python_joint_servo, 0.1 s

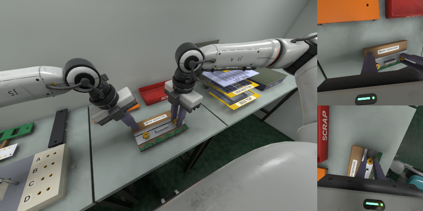R joints 110 58 -103 125 -79 88 -33, 362 -227 46, 0 0 -100, -99 -16 0, 24. L joints 101 17 -96 99 -77 67 -98, 414 -61 44, 1 -32 -95, 3 -95 32, 0. Torso joints 230. Base. Camera 143 -36 403, 65 -32 -69, -44 -90 0
right.servo_j([1.923, 1.007, -1.794, 2.181, -1.372, 1.528, -0.583])
right.gripper.move(0.024)
left.servo_j([1.764, 0.298, -1.680, 1.732, -1.351, 1.172, -1.705])
left.gripper.move(0.000)
torso.move(0.230)
base.move(0.000, 0.000, 0.000)

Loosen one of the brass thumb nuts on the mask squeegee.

right.servo_j([1.900, 1.005, -1.771, 2.179, -1.379, 1.537, -1.084])
right.gripper.move(0.000)
left.servo_j([1.755, 0.296, -1.688, 1.731, -1.359, 1.165, -1.705])
torso.move(0.231)
